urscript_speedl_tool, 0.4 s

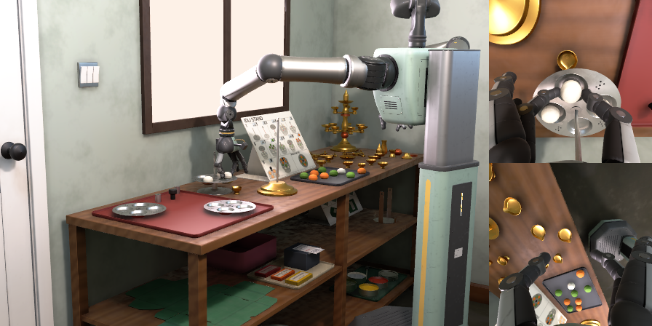R 692 331 2889, 0 100 0, 59 0 -81, 64, tips 0 -42 145, 23 99 132, 0 40 147, -23 99 132. L -65 454 2350, 1 100 1, -66 1 -75, 30, tips 0 25 145, 23 -86 141, 0 -22 146, -23 -87 141. Base. Camera 532, 0 17 98, 100 0 0

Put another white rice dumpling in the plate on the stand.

speedl(in_tool([0.000, 0.000, 0.000, 0.00, 0.00, 0.00]), a=5) # right
rq_move(123) # right
set_thumb([0.000, 0.000, 0.000]) # right
set_index([0.000, 0.000, 0.000]) # right
set_middle([0.000, 0.000, 0.000]) # right
set_ring([0.000, 0.000, 0.000]) # right
speedl(in_tool([-0.007, 0.004, 0.005, 0.00, 0.00, 0.00]), a=5) # left
rq_move(224) # left
set_thumb([0.000, 0.000, 0.000]) # left
set_index([0.000, 0.000, 0.000]) # left
set_middle([0.000, 0.000, 0.000]) # left
set_ring([0.000, 0.000, 0.000]) # left
set_base([0.000, 0.000, 0.000])
